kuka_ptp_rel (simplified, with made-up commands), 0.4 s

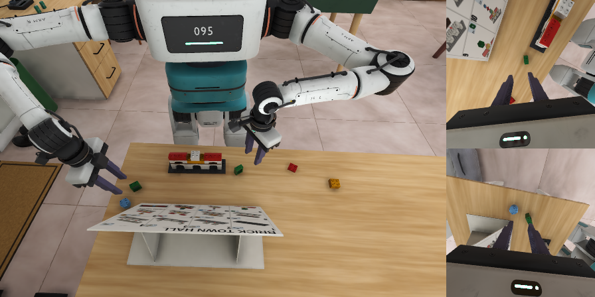R joints 103 69 -121 113 -84 63 -46, 399 -295 109, 1 20 -98, -100 7 0, 41. L joints 84 44 -95 129 81 -85 24, 329 145 132, 0 0 -100, -88 -48 1, 41. Torso joints 358. Base. Camera 706 16 741, -56 4 -83, 6 100 1

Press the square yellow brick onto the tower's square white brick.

L: PTP_REL {A1 -2.05, A2 16.47, A3 0.31, A4 -1.05, A5 -1.26, A6 2.48, A7 -0.79}
